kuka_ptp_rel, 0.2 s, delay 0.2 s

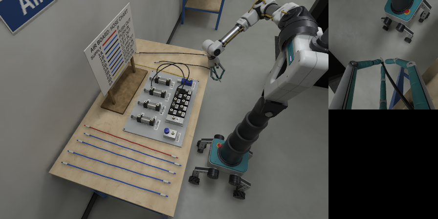R joints 34 72 -79 111 73 -76 40, 243 -420 778, -42 -1 -91, 91 1 -42, 13, tips 0 -13 199, 11 7 199, -10 6 199. Torso joints 497. Base. Camera 327 669 1841, 17 -53 -83, -95 -30 -1

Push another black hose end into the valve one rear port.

GRIP(0.0)
SET_thumb({thumb_x 0.0, thumb_y 4.1, thumb_z 0.1})
SET_index({index_x -3.5, index_y -2.3, index_z -0.1})
SET_middle({middle_x 3.5, middle_y -2.9, middle_z 0.0})
